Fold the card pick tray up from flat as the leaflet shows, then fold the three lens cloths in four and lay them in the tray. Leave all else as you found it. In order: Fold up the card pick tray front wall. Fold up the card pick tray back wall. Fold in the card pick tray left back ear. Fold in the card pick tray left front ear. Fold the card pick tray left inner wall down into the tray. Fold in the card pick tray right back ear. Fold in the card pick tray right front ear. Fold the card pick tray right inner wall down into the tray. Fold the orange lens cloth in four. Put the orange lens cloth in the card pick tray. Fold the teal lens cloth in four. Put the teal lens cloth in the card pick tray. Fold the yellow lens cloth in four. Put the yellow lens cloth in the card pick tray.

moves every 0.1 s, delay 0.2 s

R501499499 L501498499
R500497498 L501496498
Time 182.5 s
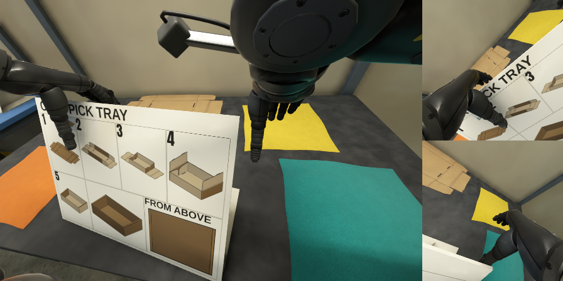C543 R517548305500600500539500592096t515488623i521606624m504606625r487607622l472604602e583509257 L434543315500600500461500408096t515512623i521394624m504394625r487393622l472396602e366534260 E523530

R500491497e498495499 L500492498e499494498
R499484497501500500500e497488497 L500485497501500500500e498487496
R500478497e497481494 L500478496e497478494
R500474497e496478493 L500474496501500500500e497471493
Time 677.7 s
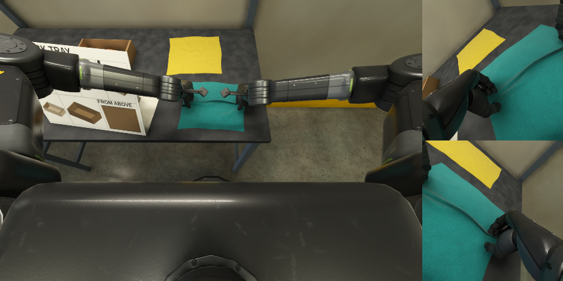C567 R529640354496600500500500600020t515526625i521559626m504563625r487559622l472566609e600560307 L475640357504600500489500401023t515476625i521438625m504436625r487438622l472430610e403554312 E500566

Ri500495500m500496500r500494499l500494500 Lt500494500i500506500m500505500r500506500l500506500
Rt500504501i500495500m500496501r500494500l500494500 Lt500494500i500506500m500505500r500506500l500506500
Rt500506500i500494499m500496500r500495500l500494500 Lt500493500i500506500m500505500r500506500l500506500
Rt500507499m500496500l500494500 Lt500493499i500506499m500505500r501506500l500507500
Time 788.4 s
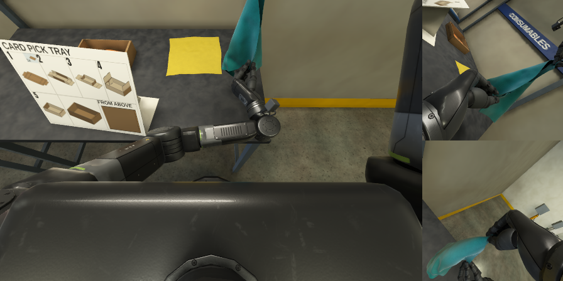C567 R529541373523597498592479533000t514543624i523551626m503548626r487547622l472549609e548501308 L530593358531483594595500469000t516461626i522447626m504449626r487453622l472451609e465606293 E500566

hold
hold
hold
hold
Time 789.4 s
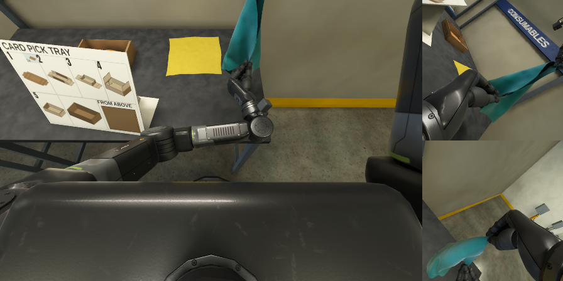C567 R529541373523597498592479533000t514543624i523551626m503548626r487547622l472549609e548501308 L527593357538484591592500462000t516461626i523447626m504449627r487453622l472451609e459607293 E500566

L479495495498512501500
L486497496499508501500
L494498498
hold
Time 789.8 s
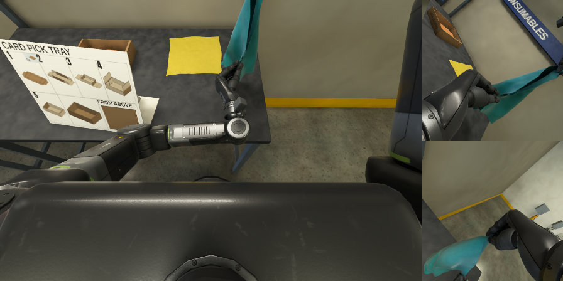C567 R529541373523597498592479533000t514543624i523551626m503548626r487547622l472549609e549501308 L519591355552487585585500448000t516461626i523447626m504449627r487453622l472451609e443607295 E500566

hold
hold
hold
hold
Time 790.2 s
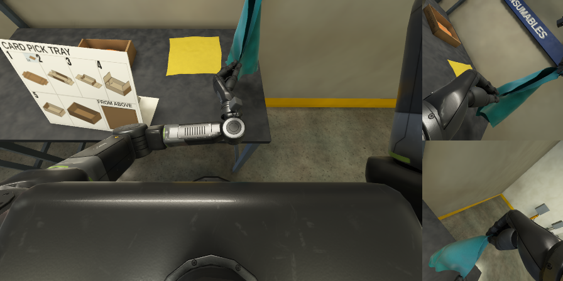C567 R529541373523597498592479533000t514543624i523551626m503548626r487547622l472549609e548501308 L518591355553487584585500447000t516461626i523447626m504449627r487453622l472451609e439607296 E500566

hold
hold
hold
hold
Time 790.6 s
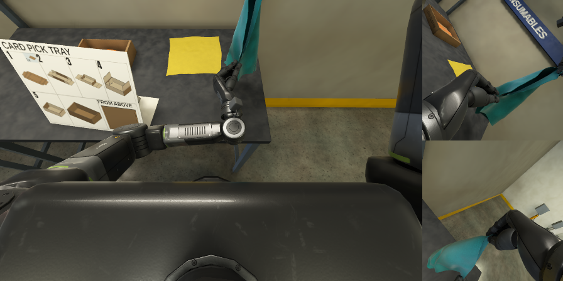C567 R529541373523597498592479533000t514543624i523551626m503548626r487546622l472549609e549501308 L518591355553487584585500447000t516461626i523447626m504449627r487453622l472451609e439607296 E500566

hold
hold
hold
hold
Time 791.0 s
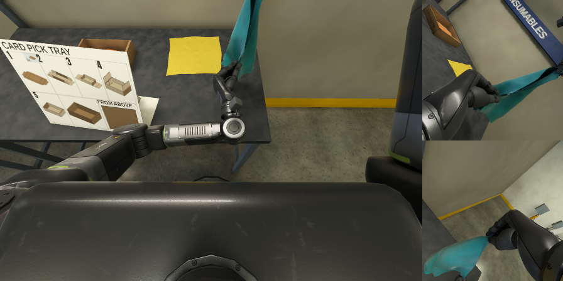C567 R529541373523597498592479533000t514543624i523551626m503548626r487547622l472549609e549501308 L518591355553487584585500447000t516461626i523447626m504449627r487453622l472451609e439607295 E500566

hold
hold
hold
hold
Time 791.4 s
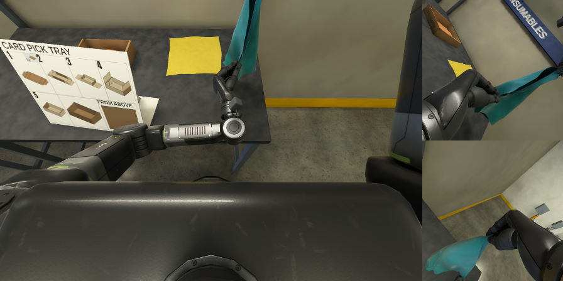C567 R529541373523597498592479533000t514543624i523551626m503548626r487547622l472549609e549501308 L518591355553487584585500447000t516461626i523447626m504449627r487453622l472451609e439607295 E500566

hold
hold
hold
hold
